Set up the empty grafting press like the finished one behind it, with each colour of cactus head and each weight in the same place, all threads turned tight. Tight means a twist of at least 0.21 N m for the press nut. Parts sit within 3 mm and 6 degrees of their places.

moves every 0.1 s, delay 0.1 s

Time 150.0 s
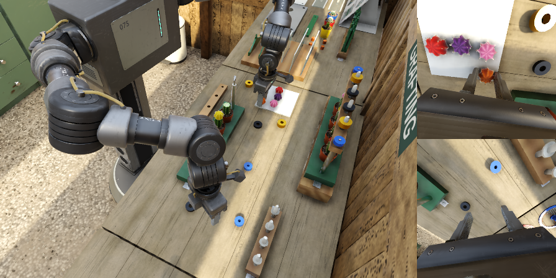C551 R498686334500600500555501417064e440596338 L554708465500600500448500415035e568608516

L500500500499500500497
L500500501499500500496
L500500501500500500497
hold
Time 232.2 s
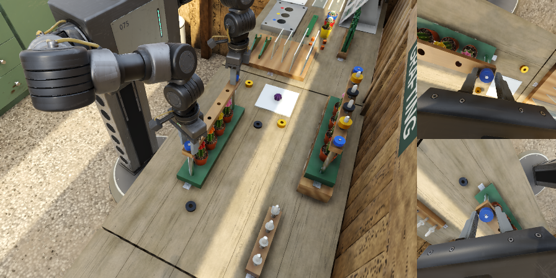C551 R485668376500600499435501576039e438577344 L523668452500600500533500594039e557578499

R500494500e498493503 L500494500
R500484498 L502487500499497500500
R498475494 L506482500499492500500
R494476483500502500500 L511484501500485500500e497488513
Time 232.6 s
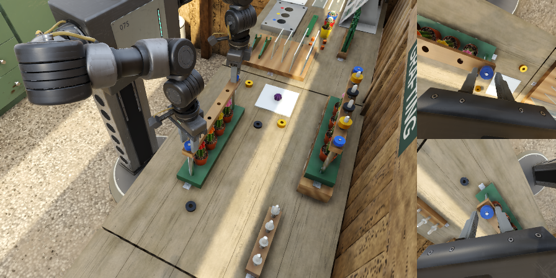C551 R485662375500600500435501576039e435573345 L524664453500600500528501596039e556575501

R491483470500503500489 L516491501501478500509e495486512
R487496457500505500500 L520501500501474500500e499494510
R484505449500506500500 L521511499500472500500e505506507
R484510447500506500500 L521522500500472500500
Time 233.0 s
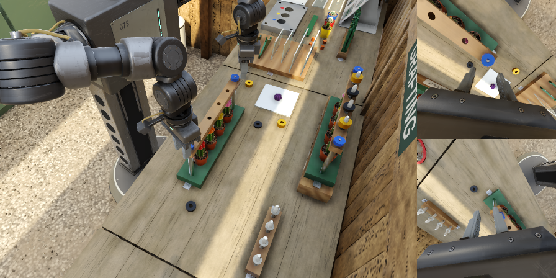C551 R480659359501600500440500580028e424573340 L532663453500600500493500600048e556573506

R484510446500506500500 L522529501500472500500
R484509447500506500500e477511488 L522533501500473499500
R483509447500506500500e480508491 L520534501500474499500
R483508447499505500500 L517530501500478499500
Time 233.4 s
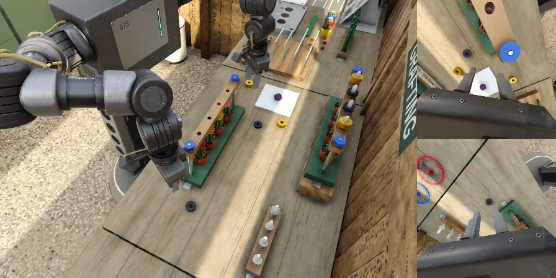C551 R473663337500600501447500585028e414578334 L540677453500600501455499589048e561583505

R483509446499505500500 L513524501499482500500
R484510446499506500500 L508515500499489500500
R484511447499506500500 L504508500500495500500
R484513449499506500500
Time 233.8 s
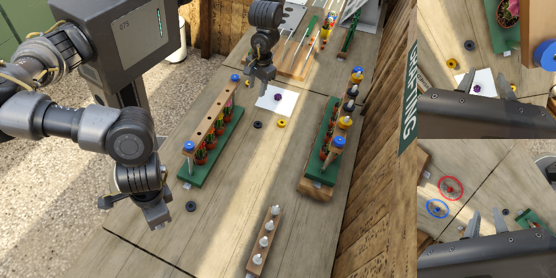C551 R467667314500600500454500589028e409583331 L545684453500600500439500579048e563589506

R485516452499505500500e504512496
R488517459499505500500e507511497
R491514468499504500500
R496509481
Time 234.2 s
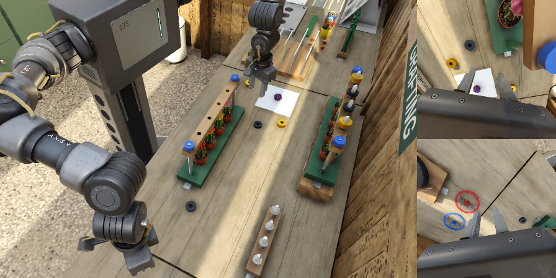C551 R461674296500600500461500592028e411588330 L545684453500600500439500579048e563590506

R498504491
R500501497
hold
hold
